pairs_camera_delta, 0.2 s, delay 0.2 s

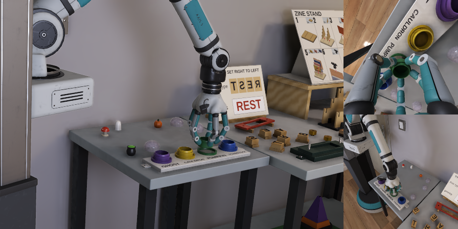R 106 76 1763, -8 96 26, -36 -27 89, 43, tips 0 -28 146, 28 -9 146, 18 25 147, -17 25 146, -28 -9 146. Base. Camera 1427, 8 -96 -26

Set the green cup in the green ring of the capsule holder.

position x=+7 y=+3 z=+0 rotation rx=+0.0 ry=+0.1 rz=-0.4 grip=-15 thumb thumb_x=+0 thumb_y=+11 thumb_z=-5 index index_x=-15 index_y=+4 index_z=-6 middle middle_x=-9 middle_y=-14 middle_z=-7 ring ring_x=+9 ring_y=-12 ring_z=-6 little little_x=+13 little_y=+4 little_z=-6 | base forward=+0 left=+0 turn_left=+0.0
